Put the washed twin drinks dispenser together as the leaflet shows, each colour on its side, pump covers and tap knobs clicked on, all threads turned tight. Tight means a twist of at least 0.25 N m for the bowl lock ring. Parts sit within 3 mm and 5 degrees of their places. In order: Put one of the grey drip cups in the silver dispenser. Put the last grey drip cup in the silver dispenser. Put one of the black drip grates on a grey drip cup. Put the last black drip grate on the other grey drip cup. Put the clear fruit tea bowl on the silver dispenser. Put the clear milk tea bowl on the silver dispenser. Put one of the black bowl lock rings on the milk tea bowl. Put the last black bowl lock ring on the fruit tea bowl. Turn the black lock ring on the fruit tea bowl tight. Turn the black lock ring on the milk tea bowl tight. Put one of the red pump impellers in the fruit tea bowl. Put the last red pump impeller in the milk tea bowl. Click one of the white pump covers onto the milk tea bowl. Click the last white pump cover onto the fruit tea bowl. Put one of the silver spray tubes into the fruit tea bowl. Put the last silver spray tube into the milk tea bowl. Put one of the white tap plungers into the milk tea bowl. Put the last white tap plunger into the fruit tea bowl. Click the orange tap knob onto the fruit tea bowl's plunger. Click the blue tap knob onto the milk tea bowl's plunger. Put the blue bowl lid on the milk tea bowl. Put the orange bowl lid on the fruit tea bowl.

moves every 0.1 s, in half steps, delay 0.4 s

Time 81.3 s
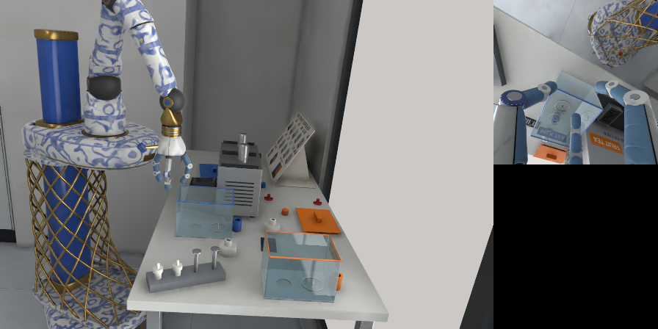C519 R451613525500600500499500600066t500459647i536521646m465520646e409483535

B515474500
B510482500
B505492500
B504497500
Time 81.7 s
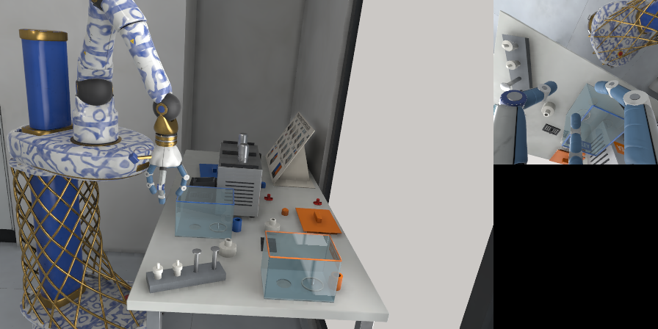C519 R451613503500600500499500600066t500459647i536521646m465520646e409483515

B510497500
B520493500
B529489499
B535487499
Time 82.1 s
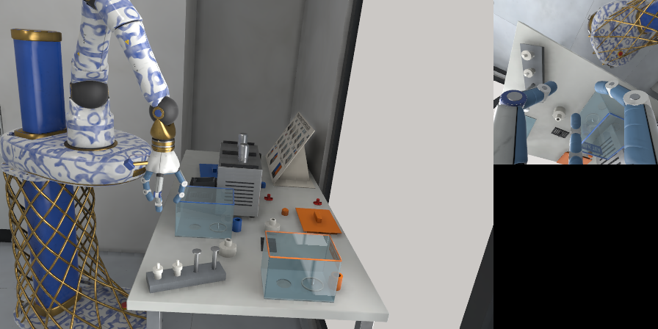C519 R452613495500600500499500600066t500459647i536521646m465520646e410483509

B537487500
B536487500
B531488500
B524491500
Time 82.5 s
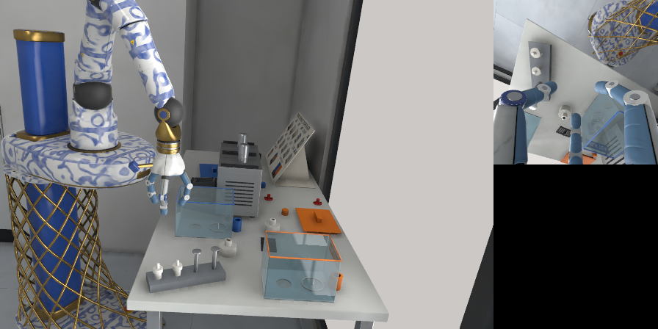C519 R459613488500600499499501600066t500459647i536521646m465520646e418483500

B515495500
hold
hold
hold
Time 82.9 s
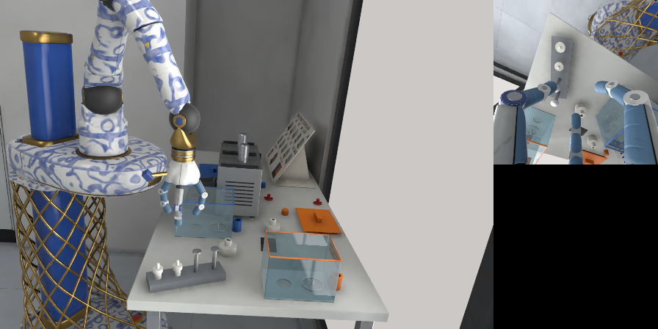C519 R469613476500600500499500600066t500459647i536521646m465520646e427483489

hold
R506502503500504500500
R511504509500510500500
R528510520500522500500
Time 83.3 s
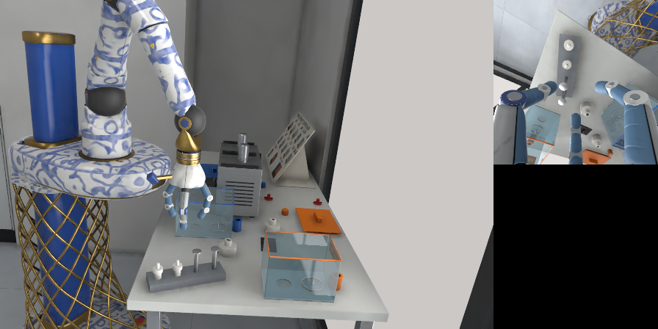C519 R471613474500600499499501600066t500459647i536521646m465520646e428483488

R545516535500534500500
R561522546500546500500
R573524555500556500500
R578526558499560501500
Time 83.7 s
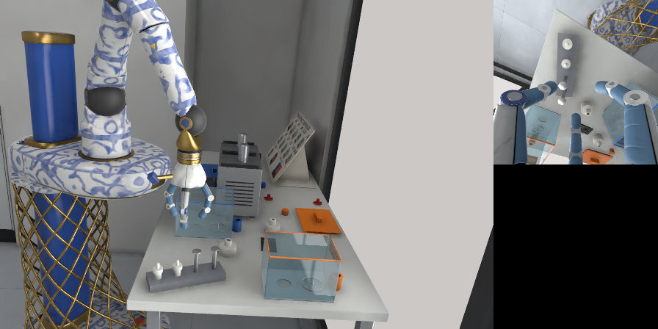C519 R473614476500600500505500600066t500459647i536521646m465520646e432483489

R581528561499562501500
R581528561499564499500
R578528561500564497500
R580528562500562497500
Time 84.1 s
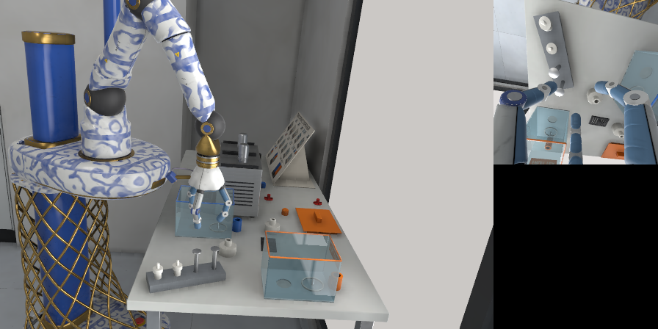C519 R487619486500600500541500591066t500459647i536521646m465520646e447488495

R581528561499562499500
R580528559499562499500
R575528558499560499500
R567524549500552497500
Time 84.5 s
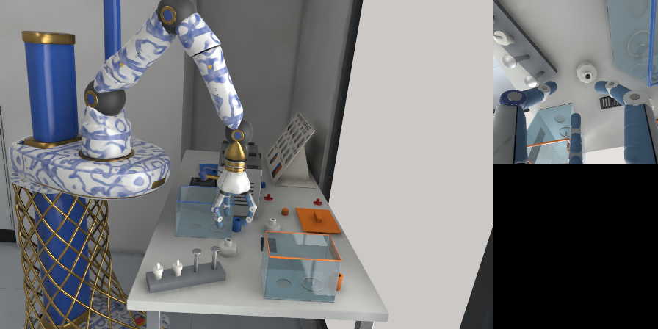C519 R504625500500600500578500562066t500459647i536521646m465520646e461496506

R559520543500546497500
R542514532499534499500
R528510520499522499500
R517506512501512499500
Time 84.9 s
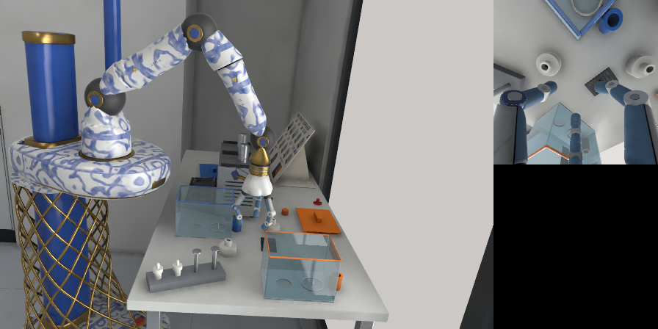C519 R521631513499600500598501522066t500459647i536521646m465520646e472506518

R507502504
R501500501499502499500
hold
R500498500500500500500
